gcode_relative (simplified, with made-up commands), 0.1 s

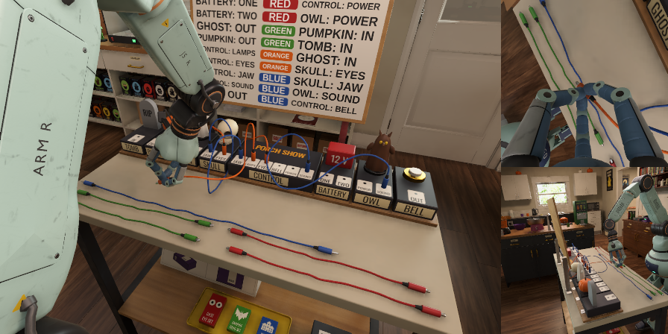R 408 170 78, -6 44 -89, 49 -77 -41, 1, tips 0 -6 141, 10 1 143, -10 1 143. Base. Camera -41 -224 491, 77 30 -56, 36 -93 0

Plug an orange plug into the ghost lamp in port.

G91 G1 X5.5 Y3.3 Z8.7 A-3.6 B-3.7 C2.8 S0.0
